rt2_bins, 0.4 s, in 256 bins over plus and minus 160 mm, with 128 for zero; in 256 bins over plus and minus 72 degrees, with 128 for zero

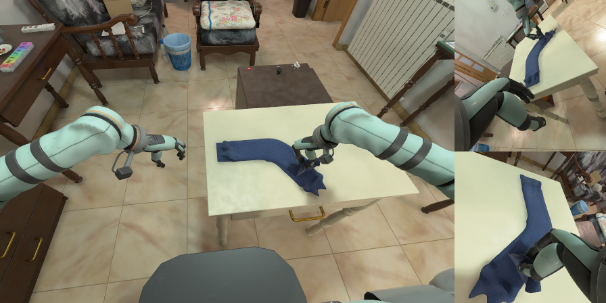R 403 -278 848, -29 -21 -93, 76 54 -36, 0, tips 13 23 103, 17 35 103, 4 37 102. L 423 113 897, 0 0 -100, -45 89 0, 40, tips 12 -13 105, 18 -66 106, 3 -66 105. Base. Head -6 49. Camera 134 -8 1356, 55 -7 -83, -10 -99 1

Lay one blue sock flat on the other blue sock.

0 154 146 116 116 146 127 255 128 132 127 127 127 128 128 126 128 128 128 128 128 128 128 128 128 128 128 128 128 128 128 128 128 128 128 128 128 128
